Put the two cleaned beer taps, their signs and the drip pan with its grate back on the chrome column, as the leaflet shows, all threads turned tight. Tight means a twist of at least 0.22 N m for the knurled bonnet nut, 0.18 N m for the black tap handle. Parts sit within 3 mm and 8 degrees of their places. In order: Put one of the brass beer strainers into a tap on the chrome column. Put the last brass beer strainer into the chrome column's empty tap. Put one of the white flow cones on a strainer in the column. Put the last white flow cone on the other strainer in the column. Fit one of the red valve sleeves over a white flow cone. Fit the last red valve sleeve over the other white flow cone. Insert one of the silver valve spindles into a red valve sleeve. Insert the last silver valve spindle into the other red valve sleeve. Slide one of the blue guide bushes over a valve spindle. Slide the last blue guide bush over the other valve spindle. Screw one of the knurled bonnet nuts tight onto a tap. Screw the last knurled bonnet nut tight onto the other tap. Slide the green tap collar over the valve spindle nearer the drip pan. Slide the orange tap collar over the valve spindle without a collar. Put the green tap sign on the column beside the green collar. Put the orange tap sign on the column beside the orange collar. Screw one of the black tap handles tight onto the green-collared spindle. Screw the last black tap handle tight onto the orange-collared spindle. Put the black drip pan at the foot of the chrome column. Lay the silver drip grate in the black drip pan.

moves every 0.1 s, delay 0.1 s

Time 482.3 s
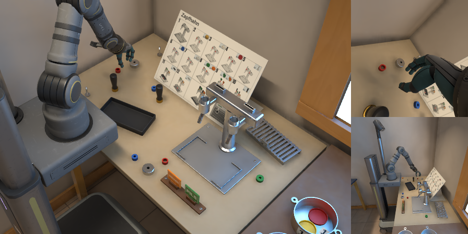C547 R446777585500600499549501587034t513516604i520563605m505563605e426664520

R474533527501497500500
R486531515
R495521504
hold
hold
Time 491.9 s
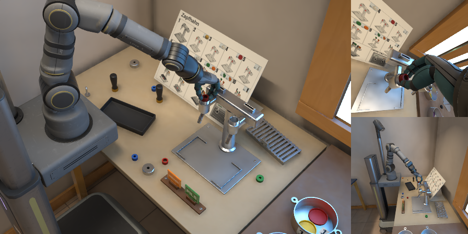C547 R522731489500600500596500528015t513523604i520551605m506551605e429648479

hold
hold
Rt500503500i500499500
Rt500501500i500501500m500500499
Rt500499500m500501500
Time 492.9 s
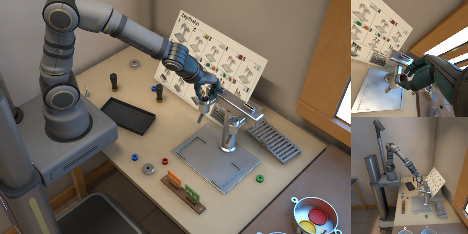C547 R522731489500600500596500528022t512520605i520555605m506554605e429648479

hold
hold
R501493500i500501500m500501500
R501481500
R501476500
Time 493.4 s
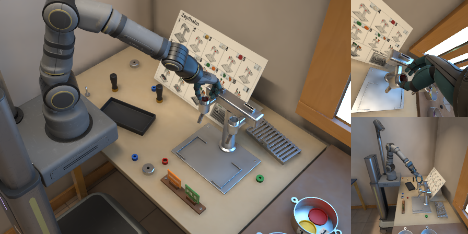C547 R522730489500600500596500528027t512520605i520559605m506559605e428648479

R500482500
hold
hold
hold
R491495497500498499500t500498500i500502500m500502500
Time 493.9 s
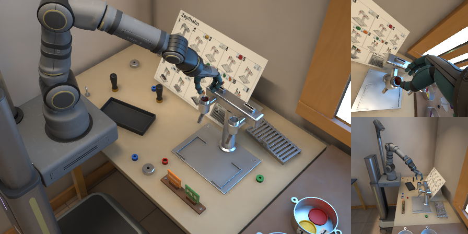C547 R522724489500600500596500528027t512520605i520559605m506559605e426647478

R479492493501495499500t500496500i500504500m500503500
R467496488501492498500m500503500
R460505485501489498500
R460514485501488498500
R463519485501488499500
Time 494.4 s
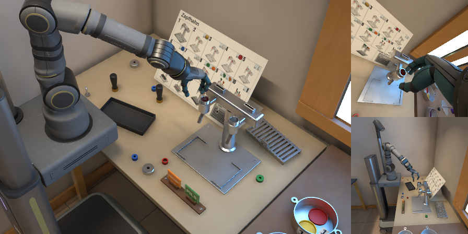C547 R509725484503600501592497539034t512516605i520563605m506562605e414646473

R469523487501489500500
R474525488501490500500
R480527490501490500500
R485527492501491501500
R490528493500491501500
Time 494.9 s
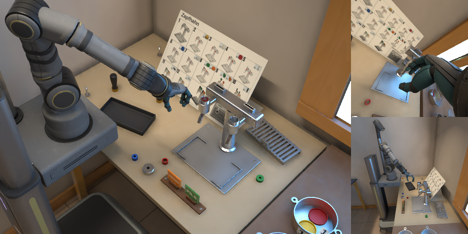C547 R498735480503600504585495553034t512516605i520563605m506562605e411647470

R493529494500492502500
R496530495500492502500
R497531495499492502500
R498534495499492501500
R498537495499492501500
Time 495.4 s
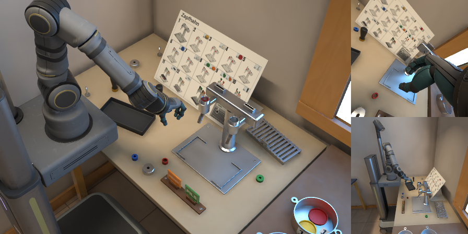C547 R495748477500600504578498563034t512516605i520563605m506562605e424647475

R497542495499491501500
R496546496499490501500
R494551496498489500500
R492555496498488499500
R490557495498489499500
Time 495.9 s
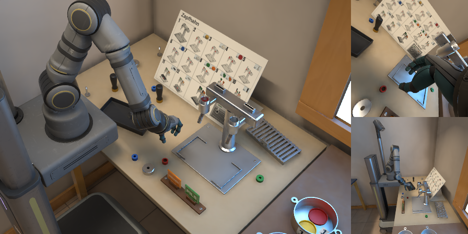C547 R493768475499600502568500574034t512516605i520563605m506562605e449656484

R490557496498490499500
R493549497499493499500
R496538499
R499523500
hold
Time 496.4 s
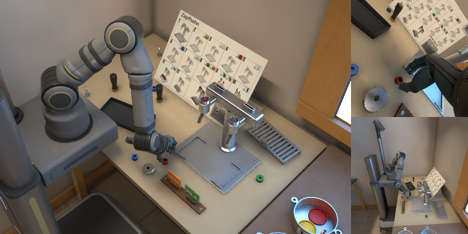C547 R490788474500600501560500580034t512516605i520563605m506562605e466671483

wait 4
R500499500
R500499499
hold
hold
hold
R501507501
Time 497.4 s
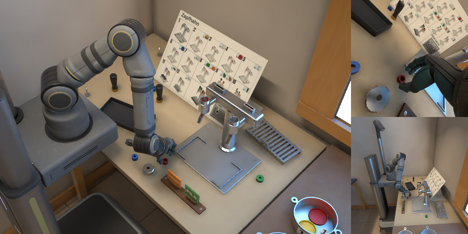C547 R490789474500600500560500580034t512516605i520563605m506562605e466671483

R501514501t500505500i500497500m500497500
R500514501t500507500i500495500m500495500
hold
Rt500506500i500495500m500495500
Rt500505500i500495500m500495500
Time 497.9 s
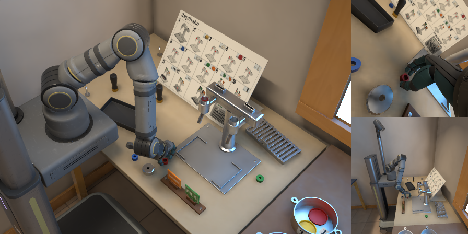C547 R490793474500600500560500580024t512522605i520559605m506558605e469675483

Rt500504500i500495500m500495500
Rt500505500i500495500m500495500
Rt500500499i500495500m499500500
Rt500503499i499499500m500499499
Rt501508498i499498499m500497499
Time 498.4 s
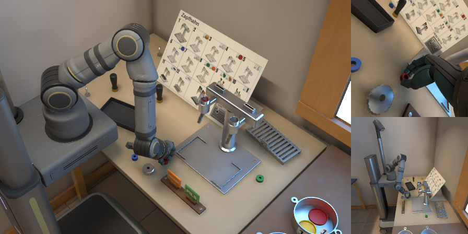C547 R490792474500600500560500580017t512524605i521553606m505554606e469675483

Rt501508498i499499499m500497499
Rt501506499
hold
hold
R503485500500501500500
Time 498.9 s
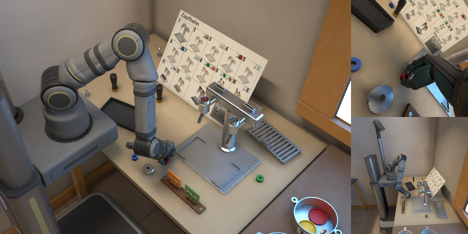C547 R490793474500600500560500580016t513526605i520554605m505554605e469675483

R507469499500503500500
R515452497500506501500
R522446495500510502500
R528443493500512502500
R530444492500514501500
